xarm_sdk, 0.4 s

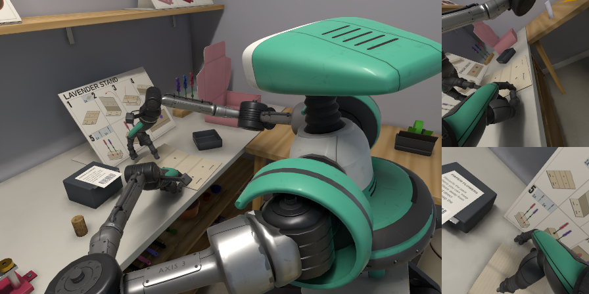R 685 -95 50, -22 -1 -97, 97 4 -22, 91, tips 15 -5 125, 23 100 126, 6 101 125, -10 41 66, -21 39 60. L 501 -4 0, 4 -16 -99, -29 94 -16, 0, tips 32 -78 94, 29 -109 121, 6 -40 64, -10 -37 59, -22 -37 55. Base. Camera 45 533 556, 41 -77 -49, -89 -47 -2
right.set_servo_cartesian([685.0, -94.7, 50.4, -167.1, -0.2, 92.5])
right.set_gripper_position(802)
right.move_thumb(15.5, -4.8, 124.6)
right.move_index(23.4, 100.3, 125.9)
right.move_middle(6.4, 101.5, 125.2)
right.move_ring(-10.0, 40.6, 65.8)
right.move_little(-21.0, 39.5, 59.6)
left.set_servo_cartesian([500.7, -4.1, -0.2, -170.8, -0.3, -162.9])
left.set_gripper_position(0)
left.move_thumb(32.3, -77.6, 94.4)
left.move_index(28.7, -109.3, 121.5)
left.move_middle(5.7, -39.9, 63.9)
left.move_ring(-9.6, -37.4, 58.7)
left.move_little(-22.1, -37.0, 55.0)
base.move(0.0, 0.0, 0.0)

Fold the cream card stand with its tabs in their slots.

right.set_servo_cartesian([685.9, -94.7, 33.6, -167.2, -0.2, 92.3])
right.set_gripper_position(682)
right.move_thumb(15.5, 1.3, 124.5)
right.move_index(23.8, 92.7, 125.2)
right.move_middle(6.4, 92.8, 125.2)
right.move_ring(-10.1, 40.7, 65.4)
right.move_little(-20.7, 39.4, 59.7)
left.set_servo_cartesian([501.4, 0.0, -13.5, -174.0, -0.3, -162.5])
left.move_index(24.6, -91.3, 125.8)
left.move_middle(5.7, -39.9, 63.8)
left.move_ring(-9.6, -37.4, 58.6)
left.move_little(-21.8, -37.1, 55.8)
base.move(0.0, 0.1, 0.0)
